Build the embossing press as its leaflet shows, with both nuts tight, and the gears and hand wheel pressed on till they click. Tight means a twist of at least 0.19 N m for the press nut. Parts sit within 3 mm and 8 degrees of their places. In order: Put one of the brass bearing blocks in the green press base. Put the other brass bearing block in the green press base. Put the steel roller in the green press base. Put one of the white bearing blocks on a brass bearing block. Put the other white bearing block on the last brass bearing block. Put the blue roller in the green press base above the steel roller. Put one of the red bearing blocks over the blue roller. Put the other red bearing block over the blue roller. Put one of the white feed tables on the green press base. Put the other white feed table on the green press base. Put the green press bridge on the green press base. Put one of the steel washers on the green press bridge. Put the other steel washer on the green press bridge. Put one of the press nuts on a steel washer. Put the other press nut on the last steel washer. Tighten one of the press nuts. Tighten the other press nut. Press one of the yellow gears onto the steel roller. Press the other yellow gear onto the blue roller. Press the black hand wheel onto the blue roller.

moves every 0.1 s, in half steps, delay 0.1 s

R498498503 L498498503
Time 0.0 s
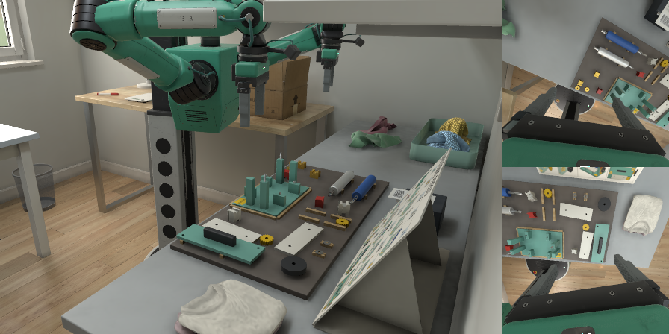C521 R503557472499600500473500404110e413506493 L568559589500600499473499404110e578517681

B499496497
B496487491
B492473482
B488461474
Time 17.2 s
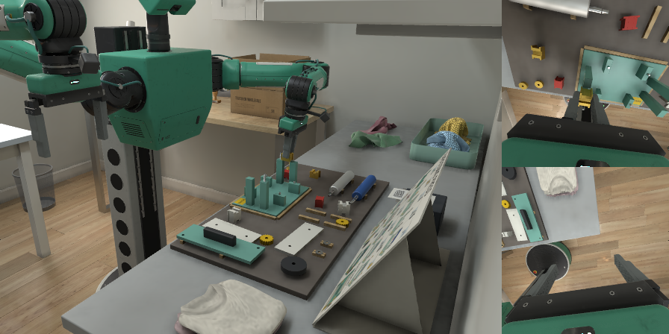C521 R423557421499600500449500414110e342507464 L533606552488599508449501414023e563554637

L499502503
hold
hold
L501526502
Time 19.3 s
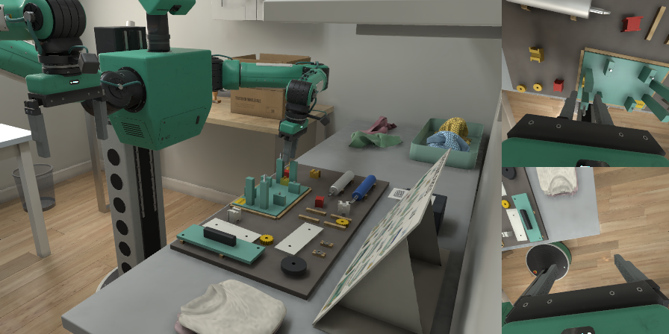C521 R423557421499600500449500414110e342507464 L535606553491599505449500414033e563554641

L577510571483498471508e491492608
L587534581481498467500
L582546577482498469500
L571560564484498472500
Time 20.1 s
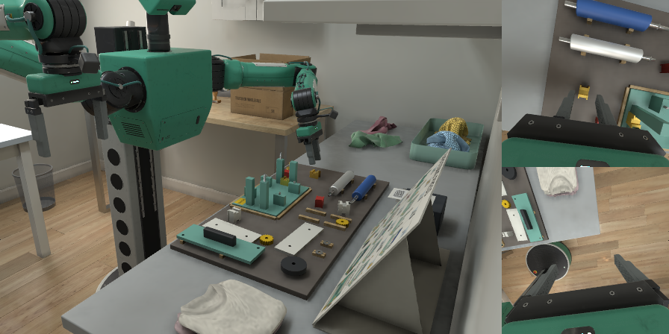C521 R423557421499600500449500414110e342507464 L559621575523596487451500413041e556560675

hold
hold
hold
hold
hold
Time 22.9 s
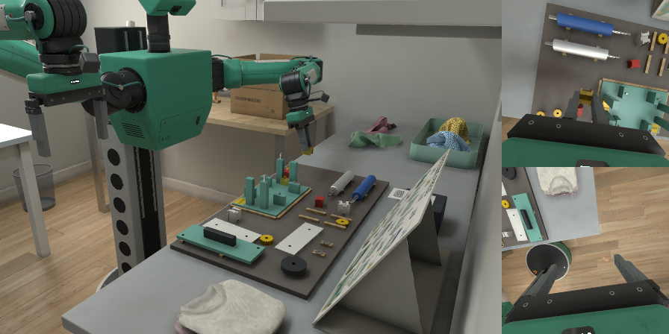C521 R423557421499600500449500414110e342507464 L546601558525596486450501414023e562550650

L414458398e502468360
L414464398
L413468396
L413474396498502501500
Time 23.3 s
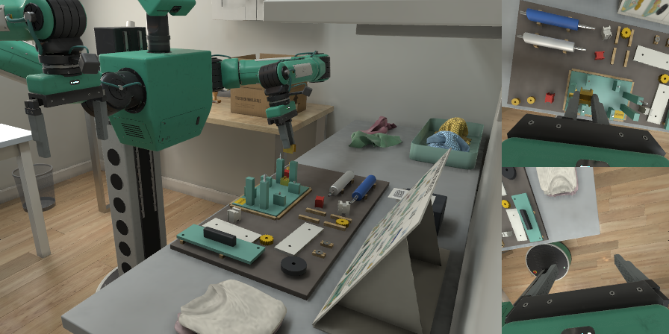C521 R423557421499600500449500414110e342507464 L528593536525596487450501413023e561545619

L414484398
L421498408e457492381
L433516422e459500402
L462544457
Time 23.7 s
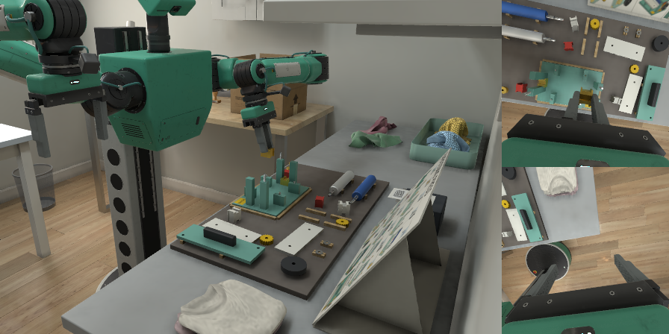C521 R423557421499600500449500414110e342506464 L511591515524596486449501414023e553543595

L486566485
L501560502
L501540506
L500518504500500500500
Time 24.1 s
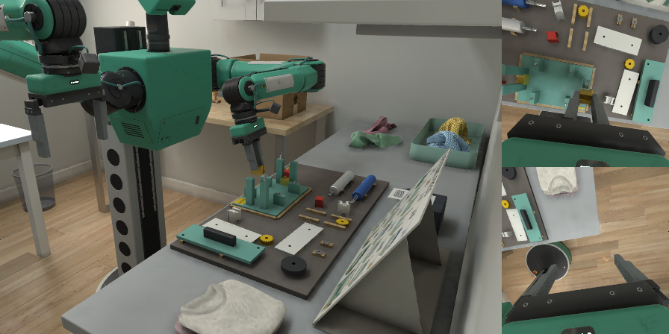C521 R424557421499600500449500414110e342506464 L508602511524596486449500414023e552549592

hold
hold
hold
hold
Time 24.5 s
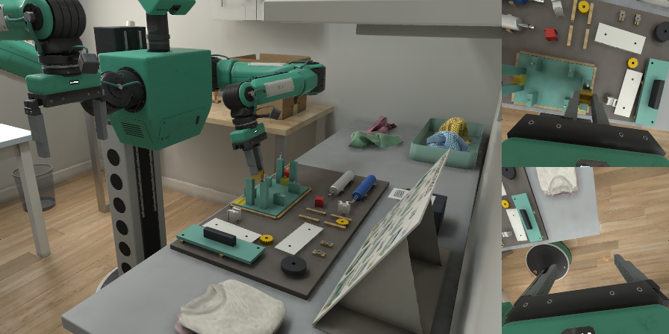C521 R423557421499600500449500414110e342507464 L508605511524596486449500414023e552550592

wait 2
L499500503
L497502504
L496504502
L496506502
L499508503
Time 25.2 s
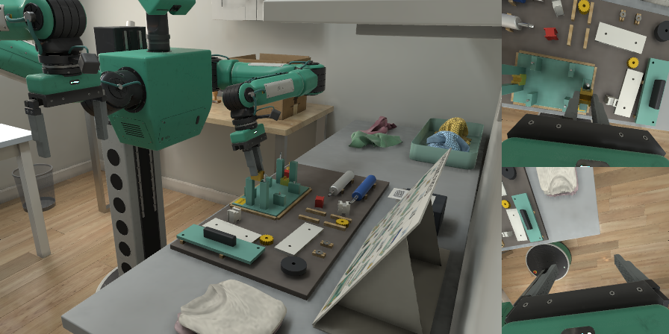C521 R423557421499600500449500414110e342506464 L508605511524596486449500414023e552551592

L499508503
hold
hold
hold
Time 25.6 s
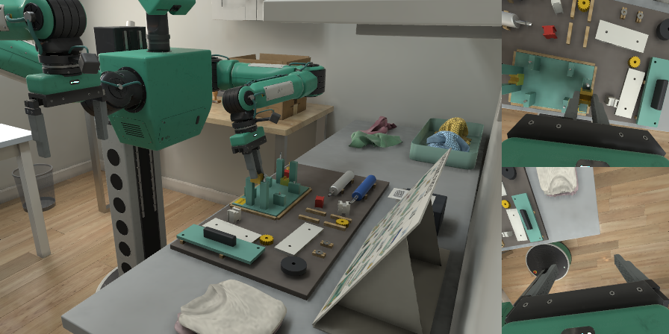C521 R423557421499600500449500414110e342507464 L508607511524596486449500414023e552552592

L499524503
L499552503
L500570504e499532498
L501568502
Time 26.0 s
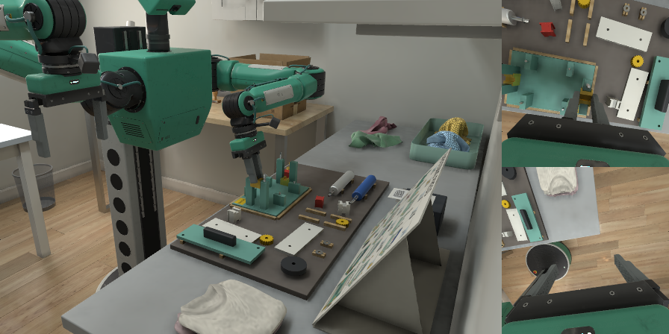C521 R423557421499600500449500414110e342507464 L508615511524596486449500414023e552556592

L499562503
L499550503
L499526503
L499508503500500500510
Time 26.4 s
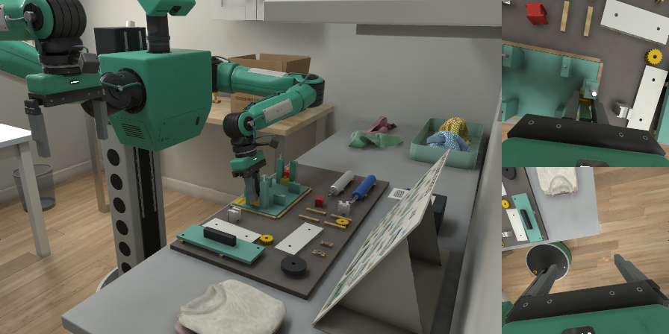C521 R423557421499600500449500414110e342507464 L508627511524596486449500414023e551562591

L499502503
hold
hold
hold
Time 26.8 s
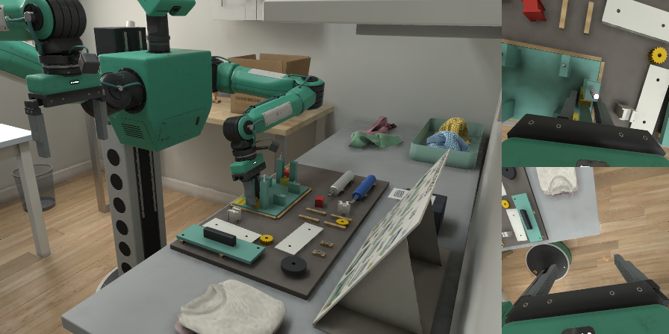C521 R423557421499600500449500414110e342507464 L508627511524596486449500414033e551562591

hold
L499464503
L501426502
L501392502e502440499
L499382503e500430500
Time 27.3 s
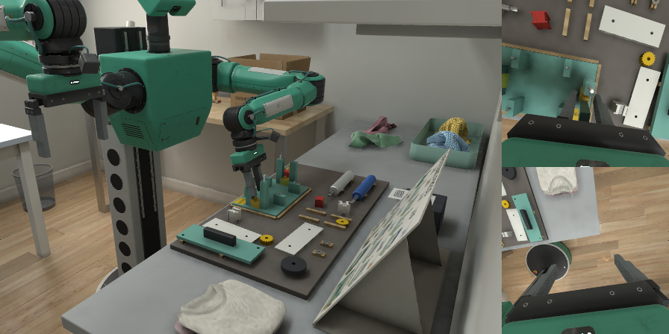C521 R423557421499600500449500414110e342507464 L508618511524596486449500414033e551559592

L503388505500502500500
L513412511501510502500
L546440528502530504500
L581468548505550506519
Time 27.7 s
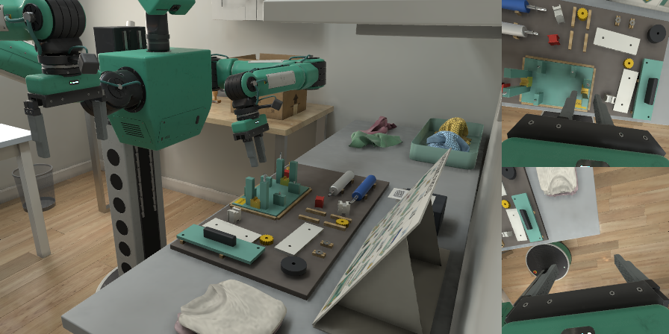C521 R423557421499600500449500414110e342506464 L512596513522596484441500419033e554546598

L603490564509564509500
L610502569509570509500
L607514569510572506500
L609518568512572505500e517520599
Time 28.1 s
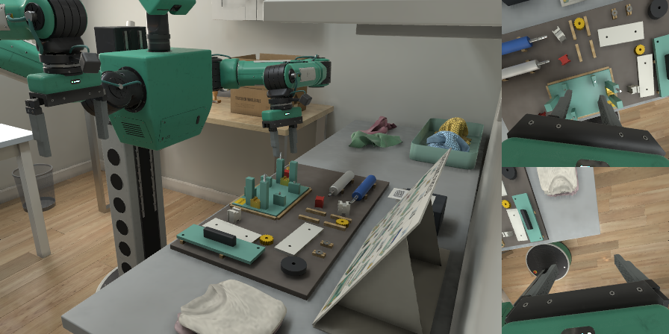C521 R424557421499600500449500414110e342506464 L531595525510598483414500450052e561548616

L607524569513572503500e510514585
L607526568512570501500e505514571
L610532569513570500500e504518556
L610536569512570498500e501514546
